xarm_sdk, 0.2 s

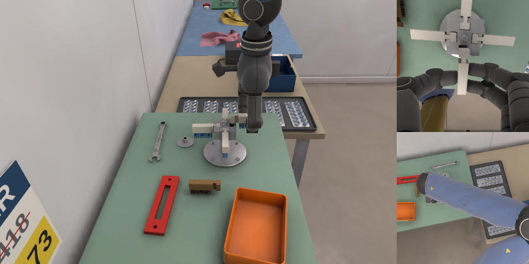R 509 -529 975, -2 -4 -100, -35 -94 4, 8, tips 0 -17 157, 15 13 160, -15 13 160. Base. Camera 767 -34 1360, -21 -78 -59, -96 29 -5
arm.set_servo_cartesian([508.6, -528.8, 974.5, 177.7, 0.2, -20.6])
arm.set_gripper_position(44)
arm.move_thumb(0.0, -17.0, 157.4)
arm.move_index(15.2, 13.3, 159.7)
arm.move_middle(-15.2, 13.4, 159.5)
base.move(0.0, 0.0, 0.0)

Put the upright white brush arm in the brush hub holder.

arm.set_servo_cartesian([508.4, -529.7, 973.6, 177.9, 0.1, -20.8])
arm.set_gripper_position(0)
arm.move_thumb(0.0, -4.3, 150.1)
arm.move_index(15.2, 2.1, 153.5)
arm.move_middle(-15.2, 2.3, 153.4)
base.move(0.0, 0.1, 0.0)
